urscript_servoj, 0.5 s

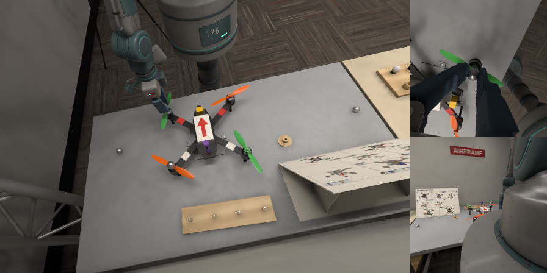R joints 45 45 117 1 18 -119, 361 -335 128, 0 0 -100, -96 29 0, 22. Torso joints 338. Base. Camera 846 -328 684, -45 10 -89, 45 89 -12
servoj([0.7926, 0.7894, 2.0431, 0.0096, 0.3078, -2.0807])
rq_move(194)
set_torso([0.338])
set_base([0.000, 0.000, 0.0000])

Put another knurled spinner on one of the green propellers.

servoj([0.7924, 0.8099, 2.0380, 0.0116, 0.2919, -2.0823])
rq_move(253)
